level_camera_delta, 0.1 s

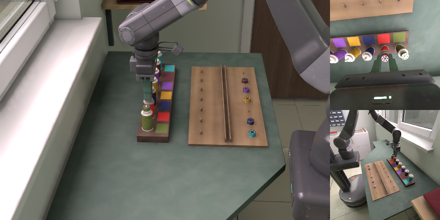R -64 707 1109, 0 100 0, -7 0 -100, 20. Camera 813, -1 57 82, 100 2 0

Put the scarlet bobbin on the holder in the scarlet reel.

R500504500500500500497
